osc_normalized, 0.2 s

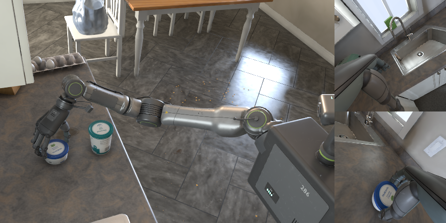R 777 -540 56, 1 1 -100, 87 50 1, 92, tips 17 2 148, 25 112 149, 4 112 149, -15 106 145, -33 108 129. L 442 405 329, 0 0 -100, -100 0 0, 114, tips 18 13 147, 25 -124 148, 5 -124 149, -15 -125 145, -33 -123 122. Camera 869 430 1073, -37 -66 -65, -91 39 12

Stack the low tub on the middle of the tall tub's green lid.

[-0.056, 0.001, 0.140, 0.000, 0.000, 0.000, -0.36, 0.000, 0.000, 0.000, 0.000, 0.000, 0.000, 0.000, 0.000, 0.000, 0.000, 0.000, 0.000, 0.000, 0.000, 0.000, 0.002, -0.001, -0.001, 0.000, 0.000, 0.000, -1.00, 0.000, 0.000, 0.000, 0.000, 0.000, 0.000, 0.000, 0.000, 0.000, 0.000, 0.000, 0.000, 0.000, 0.000, 0.000]
